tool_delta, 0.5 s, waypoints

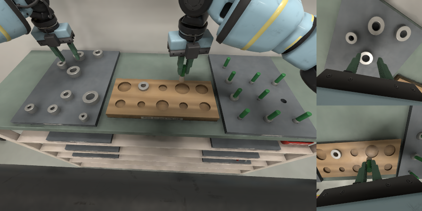R 84 308 351, 0 100 1, 99 0 13, 14. L -365 350 476, 0 100 4, 98 0 20, 49. Base. Head 3 56. Camera 438, 0 83 56, 100 0 0

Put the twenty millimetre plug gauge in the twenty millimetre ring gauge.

R532364513501501487486 L540433514501500491500 B500500500
